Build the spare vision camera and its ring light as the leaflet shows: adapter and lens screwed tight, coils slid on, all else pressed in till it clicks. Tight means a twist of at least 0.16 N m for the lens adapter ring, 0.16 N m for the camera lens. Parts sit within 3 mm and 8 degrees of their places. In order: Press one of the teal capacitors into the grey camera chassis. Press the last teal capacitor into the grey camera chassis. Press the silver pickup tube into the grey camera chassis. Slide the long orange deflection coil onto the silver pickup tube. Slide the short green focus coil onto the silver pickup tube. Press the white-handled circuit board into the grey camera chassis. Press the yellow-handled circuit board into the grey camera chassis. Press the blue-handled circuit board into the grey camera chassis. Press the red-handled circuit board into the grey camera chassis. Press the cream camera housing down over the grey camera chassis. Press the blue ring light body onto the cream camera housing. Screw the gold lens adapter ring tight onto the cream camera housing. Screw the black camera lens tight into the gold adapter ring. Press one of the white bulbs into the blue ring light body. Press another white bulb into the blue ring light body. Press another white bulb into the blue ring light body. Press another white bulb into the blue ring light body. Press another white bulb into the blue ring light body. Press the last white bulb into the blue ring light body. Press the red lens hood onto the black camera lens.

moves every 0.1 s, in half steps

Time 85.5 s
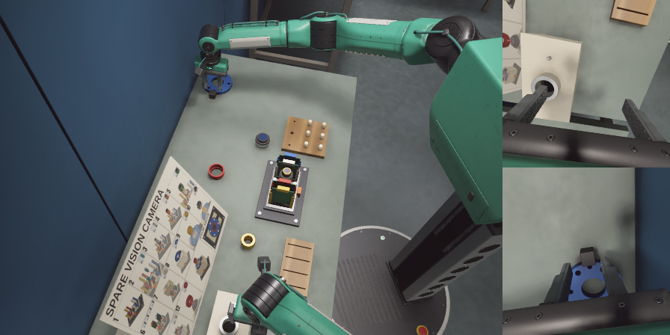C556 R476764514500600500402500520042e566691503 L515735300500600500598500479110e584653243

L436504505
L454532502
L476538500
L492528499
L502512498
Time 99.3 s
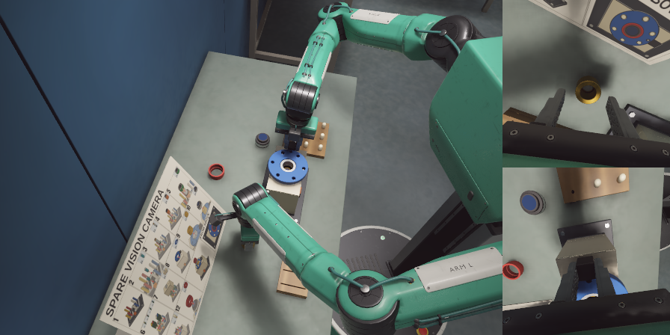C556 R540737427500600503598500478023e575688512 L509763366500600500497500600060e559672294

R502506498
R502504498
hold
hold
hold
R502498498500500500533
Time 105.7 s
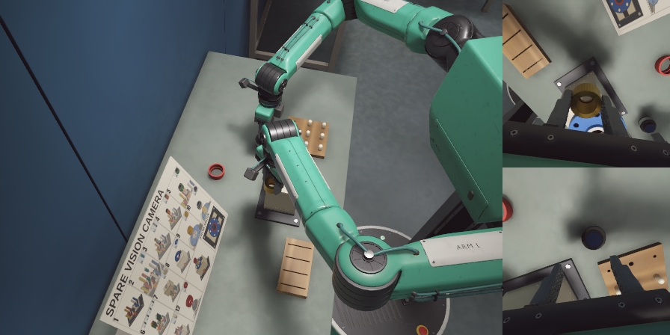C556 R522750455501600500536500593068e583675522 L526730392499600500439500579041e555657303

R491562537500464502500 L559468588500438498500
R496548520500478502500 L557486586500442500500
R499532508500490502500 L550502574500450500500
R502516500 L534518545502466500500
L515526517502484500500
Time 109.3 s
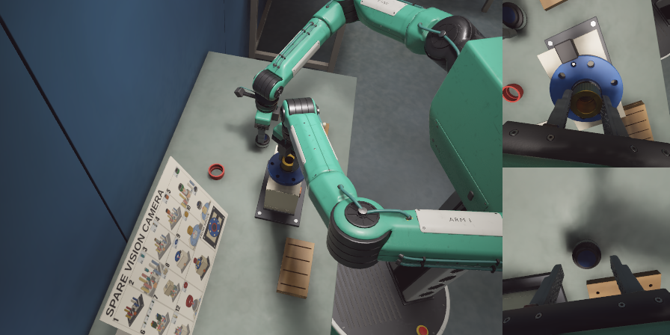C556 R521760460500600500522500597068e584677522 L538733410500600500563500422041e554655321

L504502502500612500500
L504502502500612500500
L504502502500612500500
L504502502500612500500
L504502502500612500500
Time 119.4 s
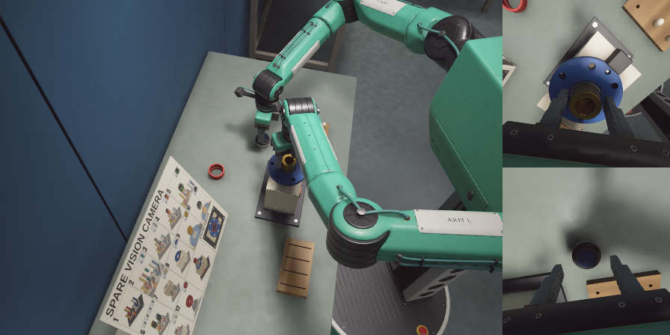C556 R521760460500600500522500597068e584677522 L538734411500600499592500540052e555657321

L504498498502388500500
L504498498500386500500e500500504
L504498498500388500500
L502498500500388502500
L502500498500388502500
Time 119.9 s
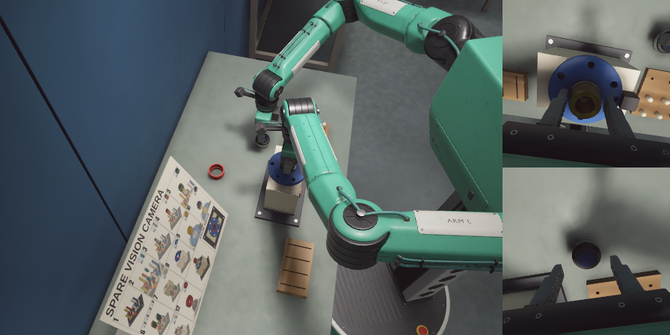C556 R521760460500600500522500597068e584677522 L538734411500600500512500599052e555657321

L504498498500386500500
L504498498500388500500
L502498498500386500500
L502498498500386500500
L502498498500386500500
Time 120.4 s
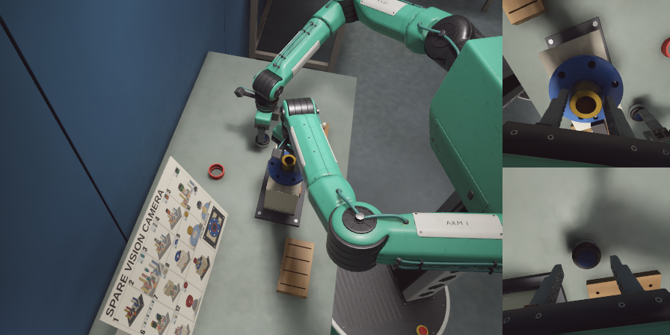C556 R521760460500600500522500597068e584677522 L538734411500600499420501560052e555659321

L504498500500414500500
L504498500500456500500
hold
L502498498
L502498498500502500460
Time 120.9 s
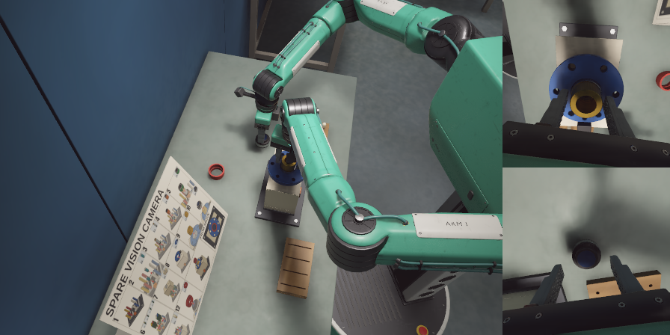C556 R521760460500600500522500597068e584677522 L538734411500600499406501534050e555660321

L502498498500500500460
L502498498500500502460
hold
hold
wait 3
L502498498500546500500
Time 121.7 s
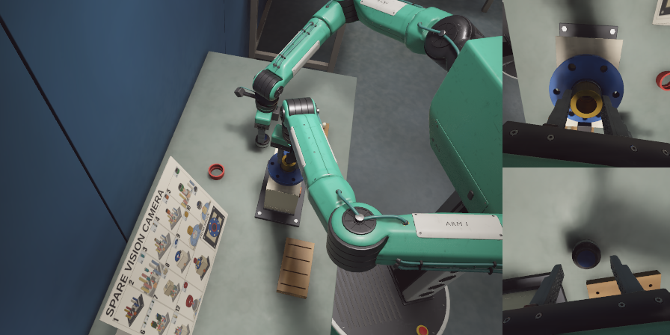C556 R521760460500600500522500597068e584677522 L538734411500600499406501534041e555660321

L502498498500592500500
L502498498500612500500
L502498498500614500500
L500498500500614500500
L500498500500612500500
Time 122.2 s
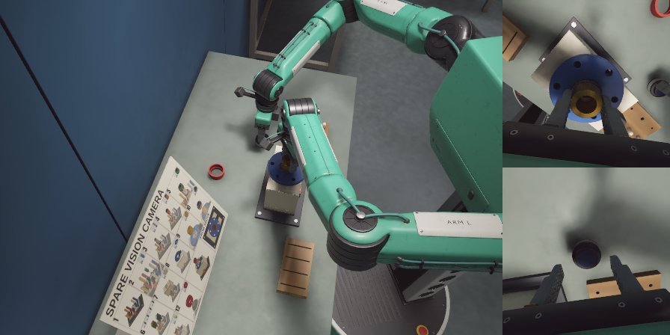C556 R521760460500600500522500597068e584677522 L538734410500600499474501597041e555658321

L500498500500612500500
L500498500500612500500
L500498502500614500500
L500496502500614500500
L500496502500614500500
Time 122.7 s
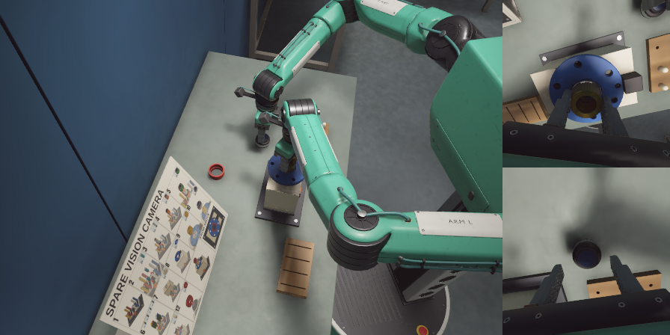C556 R521760459500600500522500597068e584677522 L538734410500600500570500572041e555657321

L500496502500612500500
L502496504500612500500
L502496504500614500500
L502496504500614500500
L502496504500614500500
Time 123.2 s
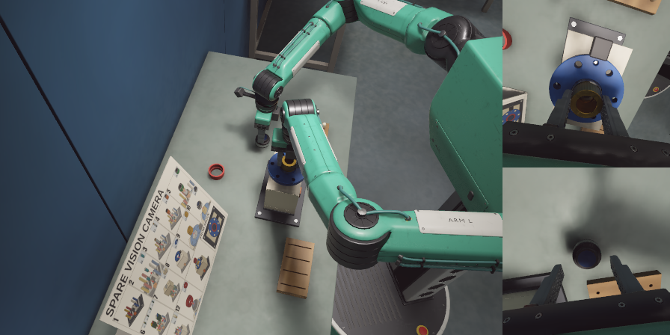C556 R521760459500600500522500597068e584677522 L538734410500600499597500476041e555656321

L504496504500612500500
L504496504500612500500
L504496504500612500500
L504496504500614500500
L506496504500614500500
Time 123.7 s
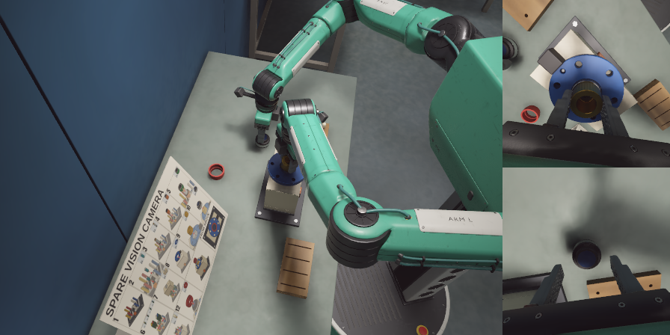C556 R521760460500600500522500597068e584677522 L537734410500600500529500404041e554655321

L506496502500614500500
L506496502500612500500
L506496502498612500500
L506496500498614500500
L506496500500606500500
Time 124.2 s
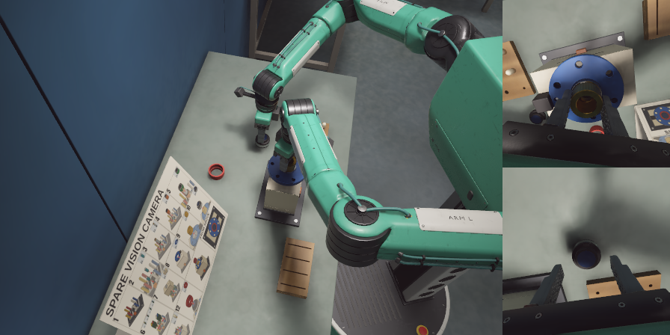C556 R521760460500600500522500597068e584677522 L537734411500600500440500420041e554655322

L504496500500568500500
hold
hold
hold
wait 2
L504496500500500500511
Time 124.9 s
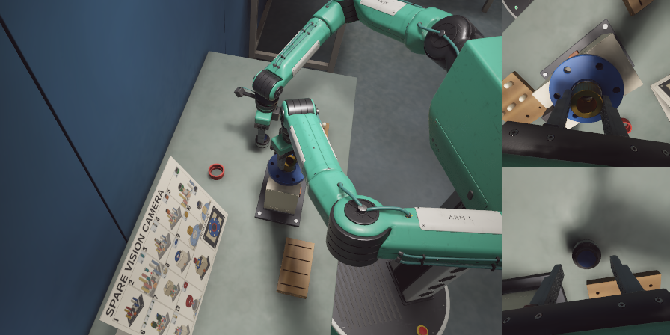C556 R521760460500600500522500597068e584677522 L538734411500600500414500450041e554655322

hold
L504496498
hold
L502498496500476500500
L502498498500436500500
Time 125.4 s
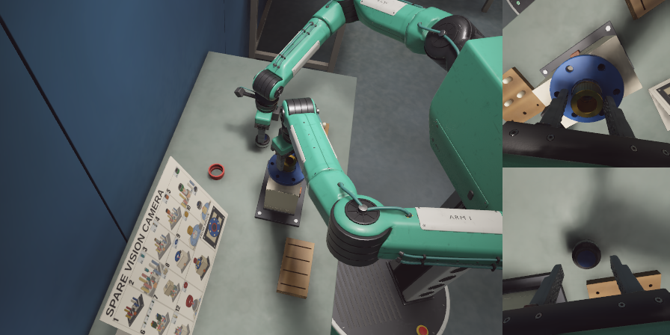C556 R521760460500600500522500597068e584677522 L538734411501600500421500439052e554655322

L502498498500406500500
L504498500500396500500
L504498498500394500500
L504498498500392500500
L502498498500394502500
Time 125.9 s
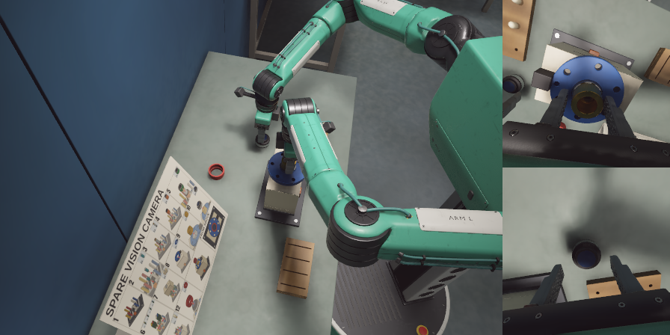C556 R521760460500600500522500597068e584677522 L538734411500600500505500400052e554655321

L502498498500394502500
L502498498500394500500
L502498498500394500500
L504498500500396500500
L504498500500396500500
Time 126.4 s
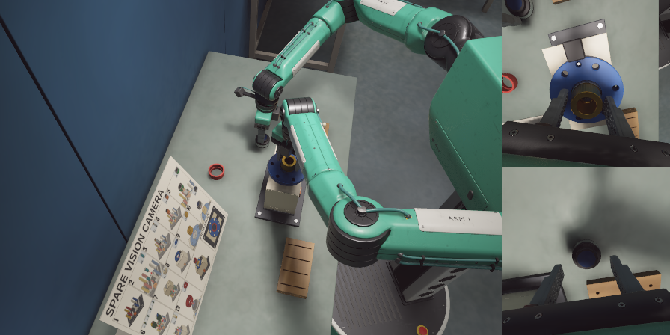C556 R521760460500600500522500597068e584677522 L538734411500600499580499440052e555656322

L502498498500394502500
L502498498500392502500
L504498498502394500500
L504498498502392500500
L502498498500396500500
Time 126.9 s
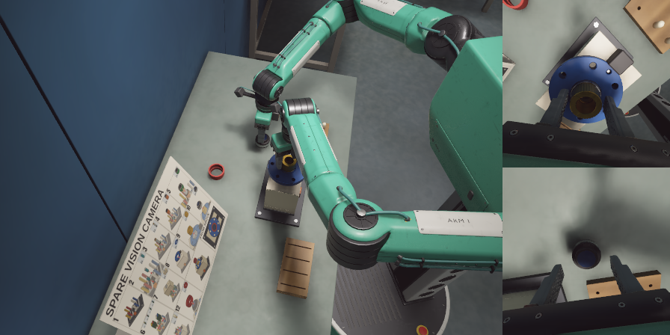C556 R521760460500600500522500597068e584677522 L538734411500600500591500542052e555657321

L502498500500394500500
L504498500500394502500
L504498498500392502500e500498502
L504498498500394500500
L502498498500394500500
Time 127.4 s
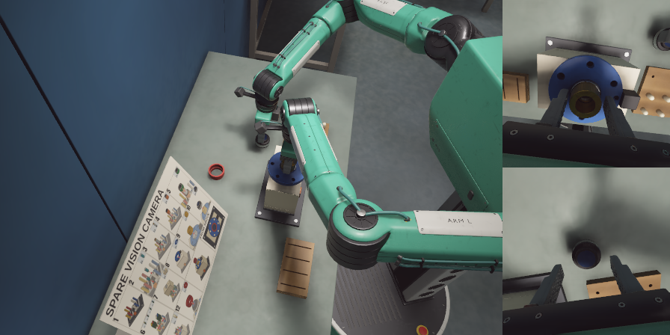C556 R521760460500600500522500597068e584677522 L538734411500600500516500599052e555657321

L502498500500416500500
L502498498500458500500
hold
hold
L504498498500500500460
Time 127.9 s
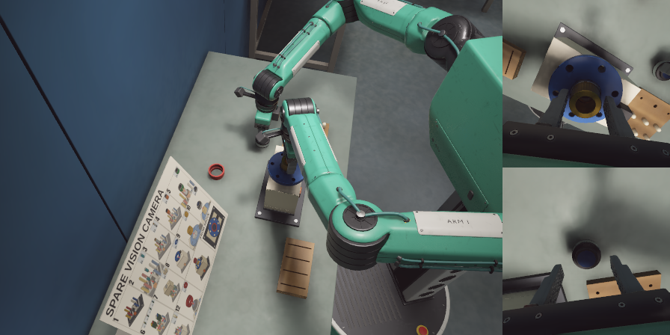C556 R521760460500600500522500597068e584677522 L538734411500600500487500599050e555658321

L504498498500500500460
L502498502500500500460
L502498502500500500490
L502498500500500502490
L502498500500500500490
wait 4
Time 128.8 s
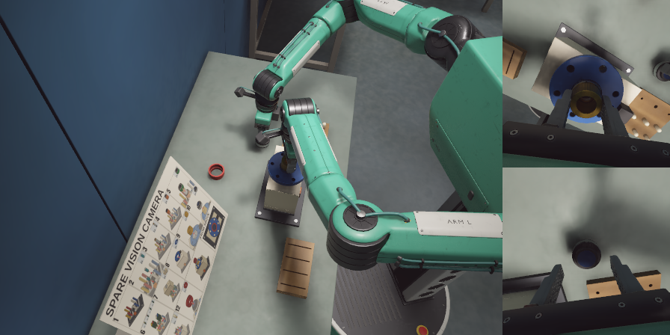C556 R521760460500600500522500597068e584677522 L538734410500600499487501599041e555658321

L502498502500546500500
L502498502500592500500
L502498502500612500500
L502498502500614500500
L502498502500616500500
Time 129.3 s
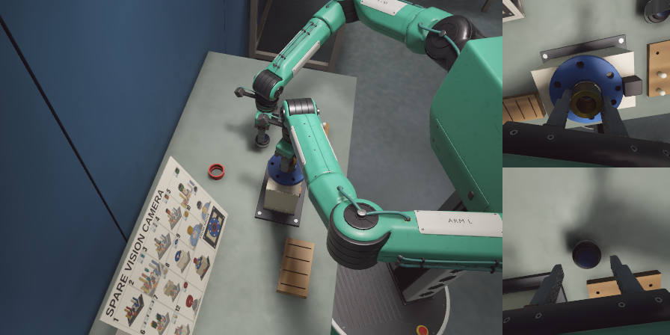C556 R521760459500600500522500597068e584677522 L538734410500600499565501576041e555657321

L502498502500616500500
L502498502500614500500
L502498502500614500500
L502498502500616500500
L502498502500616500500
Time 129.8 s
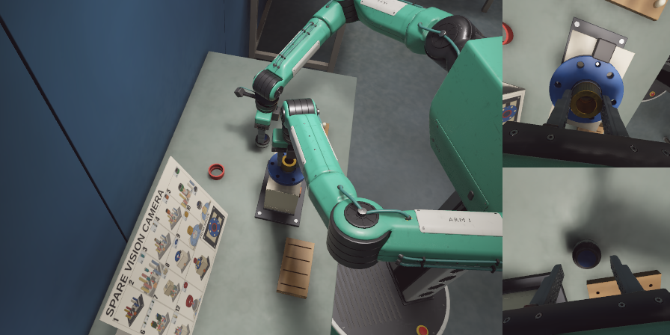C556 R521760459500600500522500597068e584677522 L538734410500600500599500483041e555656321

L502498502500614500500
L504498502500614500500
L504498502500614500500
L504498502498616500500
L504498502498616500500
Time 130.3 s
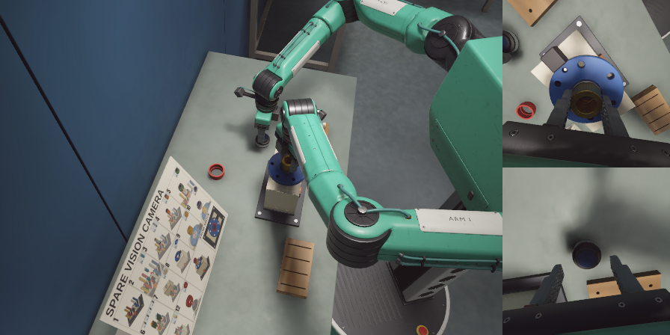C556 R521760459500600500522500597068e584677522 L538734410500600500537500407041e554655321

L504496502500616500500
L500496500500616500500
L500498500500610500500
L502498502500572500500
L502498502500530500490
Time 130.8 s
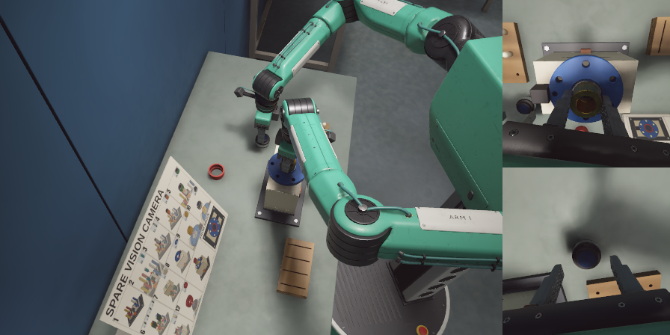C556 R521760460500600500522500597068e584677522 L538734410500600499459499409041e554655322

L504498502500510500490
L504498502500506500490
hold
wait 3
R502516500
R502534500
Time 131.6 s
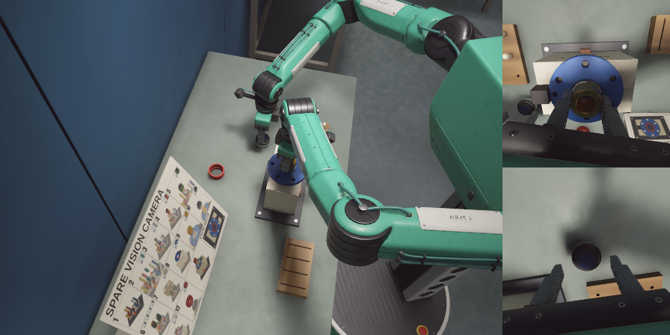C556 R521763460500600500522500597068e584677522 L538734410500600499458499409040e554655322

R504542498
R502542498500500500500
R504536500
R502526500500500500460 L504498500500504500512
R502512498500500500460
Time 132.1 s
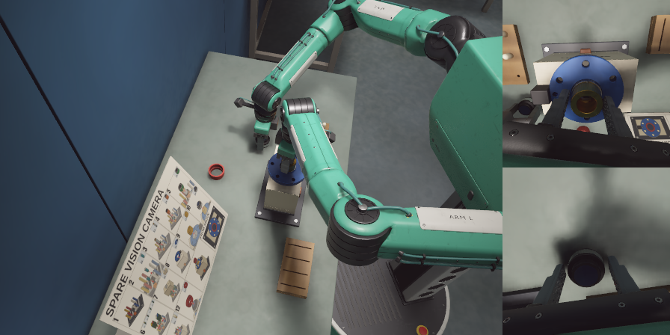C556 R521773460500600500522500597051e583682520 L538734411500600499458499409053e554655322

R504502498500500500460 L504498500
R504498500500500500490
R502494500500500500490 L504494496
R502472498502500500490e496486504 L504470494
R502446496e497476508 L505448486502500500538
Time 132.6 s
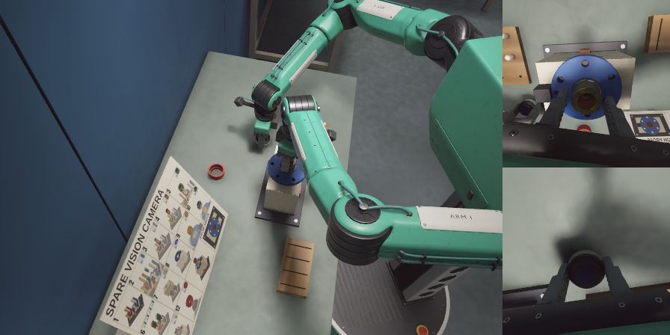C556 R521769460500600500522500597048e583681520 L538730410500600499457499410052e554653321

R505418490500496502500e499468512 L514446451
R509402481500490500500 L521460414
R511398467500480500500 L525476392
R516404455500474500500 L525488388
R520410444500468500500 L525498388
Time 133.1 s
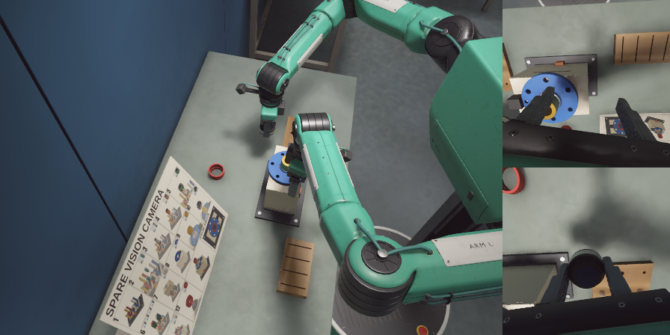C556 R523745452500600500507500600048e582673523 L543723387500600500457500410090e555646299

R521416438500462500500 L525504388498498500500
R524424430500458498500 L525508390
R526432424500456498500 L525512392e534494403
R525438418500452500500 L525518390e540492402
R527444416502448500500 L526522394500498500500
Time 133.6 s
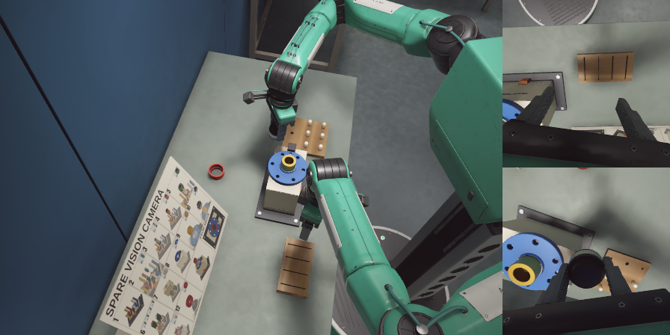C556 R529727432500600500466500594048e573675516 L549726358500600500457500410090e564644272

R531452409502446500500 L524528402
R531464409500446500500 L521532418
R529482415500450500500 L514532445
R524500428500456498500 L508528471
R515516457500472498500 L503516490
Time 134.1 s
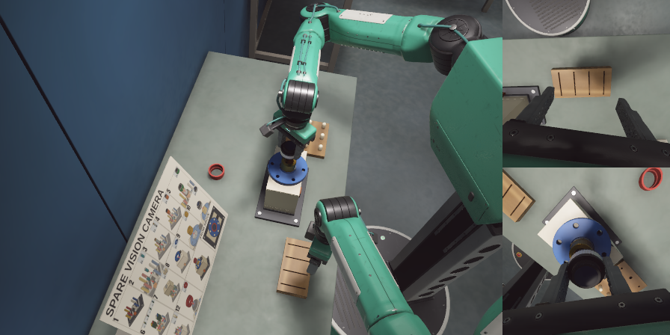C556 R536722411501600501428500570048e558681501 L552734342500600500458500409090e573648257

R507522481
R504514498
hold
R504498500
hold
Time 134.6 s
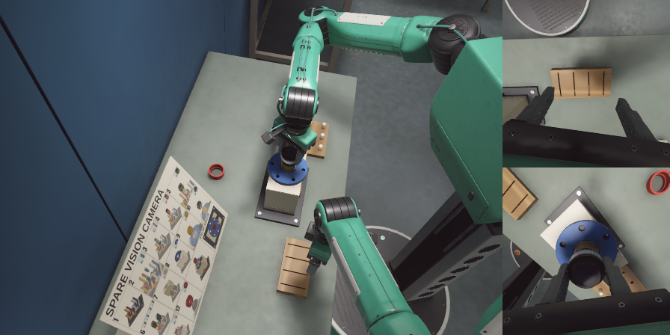C556 R536725410501600501427500568048e557683499 L552734342500600500458500409090e573648256

hold
R502502500
R504506502500500502500
R504508502
R504506500
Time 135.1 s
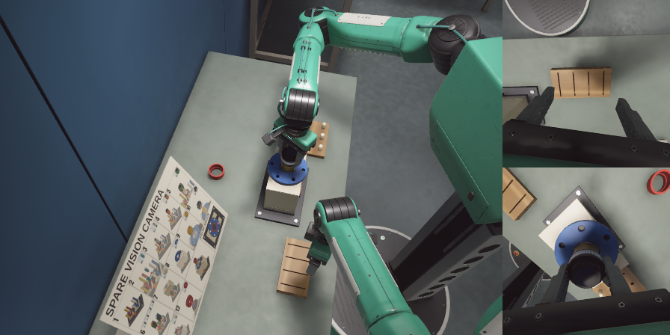C556 R536726410500600501427499568048e558683499 L552734342500600500458500409090e573648256

R502504500
R502502500500508500500
R504502500500546500500
R504502500500586500500
R504502500500608500500
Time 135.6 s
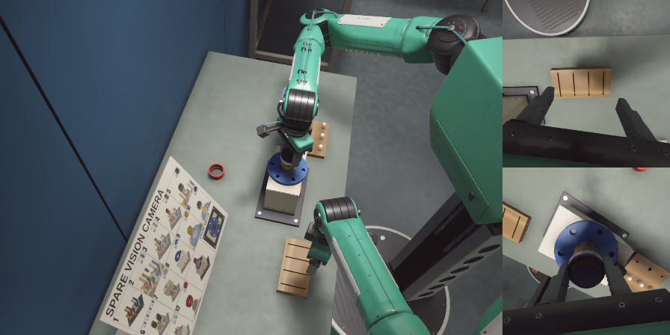C556 R536727410500600500461500592048e559685499 L552734342500600500458500409090e573648256

R504502500500610500500
R504502500500612500500
R504502500500612500500
R504502500500612500500e502508496
R504502500500614500500e498498498
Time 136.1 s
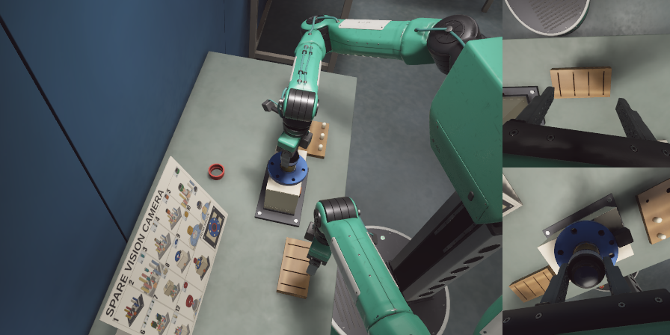C556 R536727410500600500557500582048e560689498 L552734342500600500458500409090e573648256

R504502498500614500500
R504502498500614500500e502510494
R504502498500612500500e496496498
R502502498500610500500
R502502498500614500500e502508496
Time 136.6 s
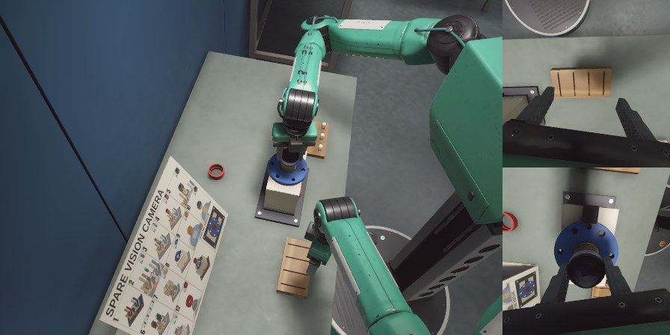C556 R536727410500600500600500493048e560689498 L552734342500600500458500409090e573648257

R502502498500614500500e498498498
R502502498500612500500
R502502498500612500500e500506494
R502502498500612500500e498496500 L502498498
R502502500500610500500
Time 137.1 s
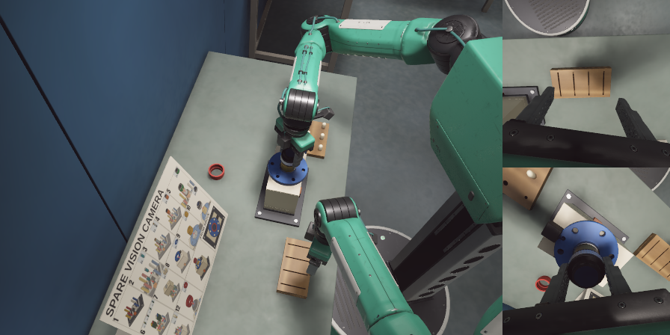C556 R536727410500600500547500412048e560689498 L552734342500600500458500409090e573648256

R502502500500612500500e502508496
R502502500500612500500e496494496
R502502500500612500500
R502502500500614500500e502508494
R502502500500610500500e498498498
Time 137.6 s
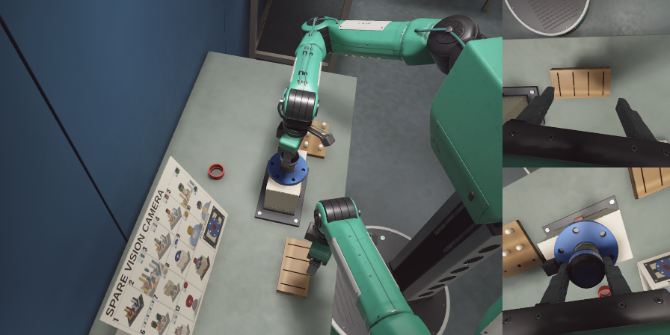C556 R536727410500600500449500414048e560690498 L552734342500600500458500409090e573648256

R502502500500610500500
R502502500500612500500e504514494
R502502500500606500500
R502502500500566500500
R502502500500526500500
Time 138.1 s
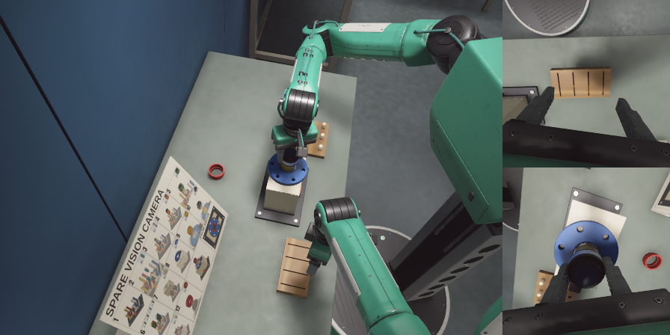C556 R536727410500600500403500475048e561692497 L552734342500600500458500409090e573648256

hold
hold
R502502500500500500512
hold
hold
